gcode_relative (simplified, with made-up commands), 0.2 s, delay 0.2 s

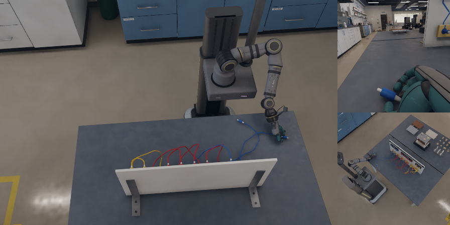R 458 291 0, 34 65 -68, 89 -45 1, 14, tips 14 21 90, 14 58 91, 5 37 62. Base. Camera 1249 -345 1574, -54 0 -84, 5 100 -3

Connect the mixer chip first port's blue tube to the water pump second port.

G91 G1 X0.0 Y0.0 Z0.0 A0.0 B0.0 C0.0 S7.0
M100 (thumb) 1.0 0.5 0.1
M100 (index) 1.0 -1.8 0.1
